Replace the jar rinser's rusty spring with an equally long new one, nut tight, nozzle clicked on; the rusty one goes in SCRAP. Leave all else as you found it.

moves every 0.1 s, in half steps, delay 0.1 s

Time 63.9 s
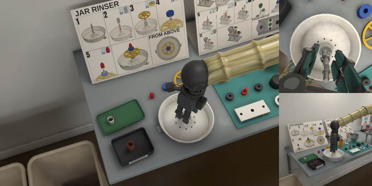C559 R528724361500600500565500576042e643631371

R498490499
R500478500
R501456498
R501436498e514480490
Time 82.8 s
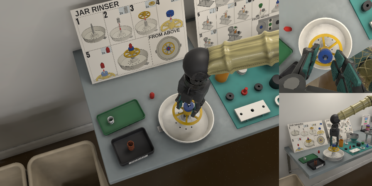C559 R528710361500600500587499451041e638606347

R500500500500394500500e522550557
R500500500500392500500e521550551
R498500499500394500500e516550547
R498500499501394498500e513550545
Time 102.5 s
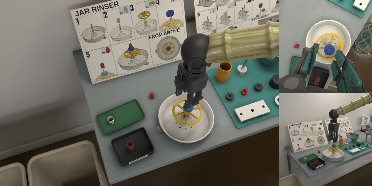C559 R525699365500600500546500411043e636600339

R441528553500464500500e449554546
R441530553501464498500e448556543
R442528551500464500500e448558538
R444530552502464501500e450558535
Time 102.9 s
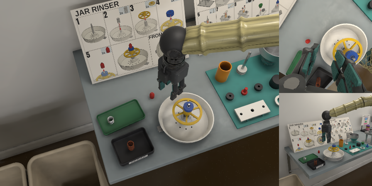C559 R512705376501600499569499427043e625611349

R448534547502464501500
R455540539502464501500
R465550532502466501500
R477554522502468501500e479546527
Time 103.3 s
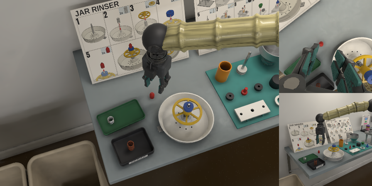C559 R501713386501600500586499449043e614624355

R487548511502474501500
R494538503499480502500
R498520499
hold
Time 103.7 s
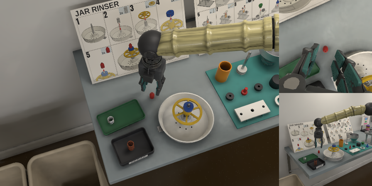C559 R498723388500600499594499465043e610632360

hold
hold
R499516497500500500493
R499532497
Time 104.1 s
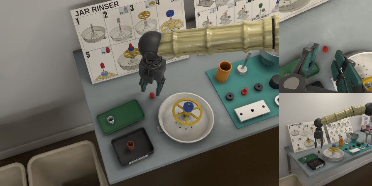C559 R498723388500600500594500465043e610632360

R499544497
R498550499e493520510
R498546499e493520510
R500538500e495516506
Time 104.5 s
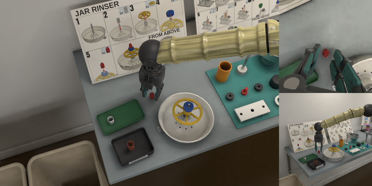C559 R498733388500600499594499465036e609636362

R501518498e498508504
Re499502502
hold
hold
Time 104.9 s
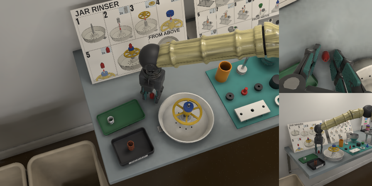C559 R498737388500600499594500465036e608638363

R500500500500500500464
hold
hold
hold
hold
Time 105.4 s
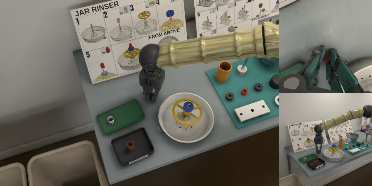C559 R498737388500600499594500465015e608638363

hold
R500498500
R500488500
R499472497
R499450497
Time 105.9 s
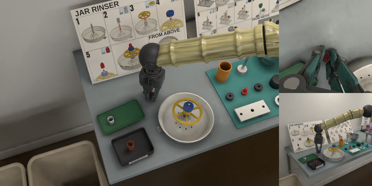C559 R498735388500600499594500465015e608637362

R501432498503498499500e512476490
R507418495501486498500
R514414490500476500500
R527416474500470500500e544462494
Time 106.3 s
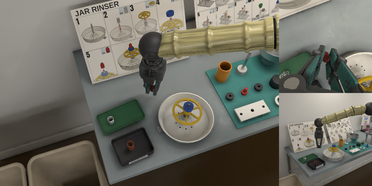C559 R499719387500600500596500472015e611632360

R544426460498468499500e556462496
R555444450498470499500e565460496
R561458444498472499500e570462496
R565466439499474497500e573466495
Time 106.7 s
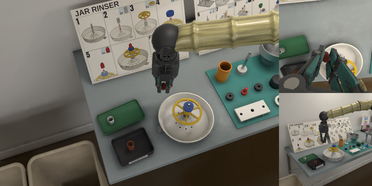C559 R510705378500600501600500495015e624623359

R568470439499474497500e573472495
R565476439498472499500e571476499
R558486445498472499500e561484500
R539508464498478499500e537498506
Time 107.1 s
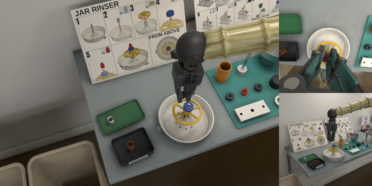C559 R524698365500600501599500516015e640616358

R517526484498486499500e512510511
R505522496
R501506498498498499500
hold
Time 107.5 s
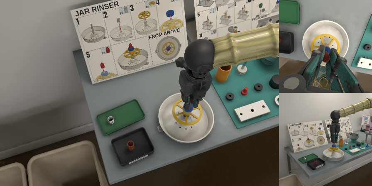C559 R528702361500600500597500525015e645616359

hold
hold
hold
R500510500
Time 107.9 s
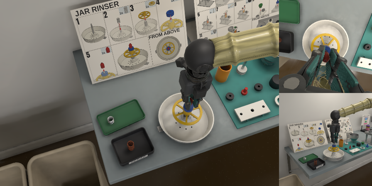C559 R528702361500600500597500526015e645616360

R500520500
R500522500
R501518498
R498520499
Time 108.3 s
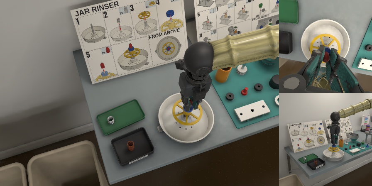C559 R528705361500600500597500526015e645617360

R498524499
hold
hold
R500506500e500506504
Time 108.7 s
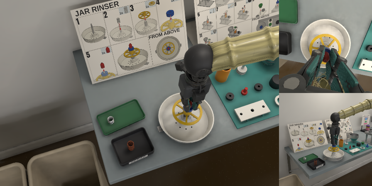C559 R528707361500600500597500526015e644617360

R500498500e501504503
R499496497500500500500
hold
hold
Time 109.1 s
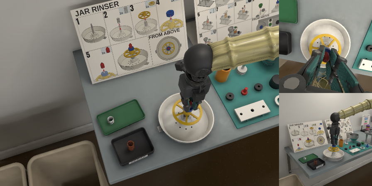C559 R528706361500600500597500526015e644617360

R500500500
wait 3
R501500498500500500521
hold
hold
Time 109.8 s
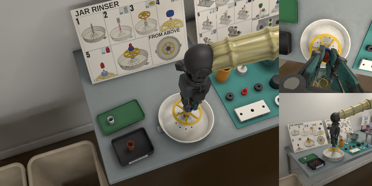C559 R528706361500600500597500526017e644617360

R498498499
R498486499
R500454500
R502424496500500500540e514480482
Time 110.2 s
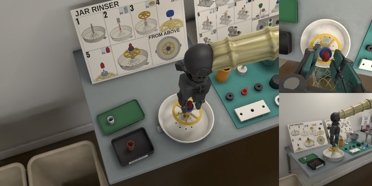C559 R528705361500600500597500526036e644617360

R507406486500500500540e520474479
R516400474500500500540e528468472
R529408457501500498540e535464468
R534422448501500498538e536468469
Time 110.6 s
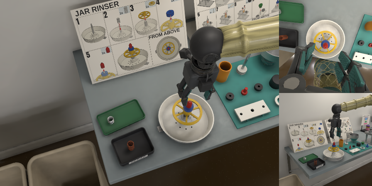C559 R530686359500600500597500526074e649611355

R528444456
R518466471
R509486487
hold
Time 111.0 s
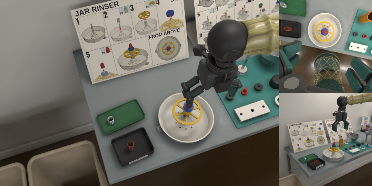C559 R537673349500600501597500526112e656605349

R500500500
hold
hold
hold
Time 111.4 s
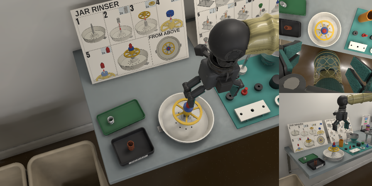C559 R537672349500600501597499526112e657604349

hold
hold
hold
hold
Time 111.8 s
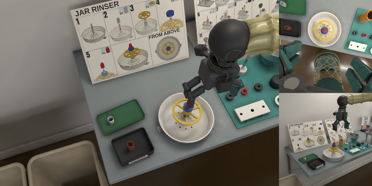C559 R537672349501600500597499526112e657604349

hold
hold
hold
hold
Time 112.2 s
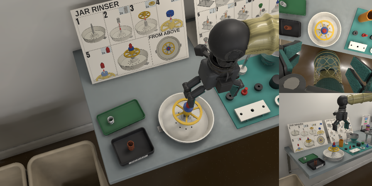C559 R537672349501600500597499526112e657604349

done
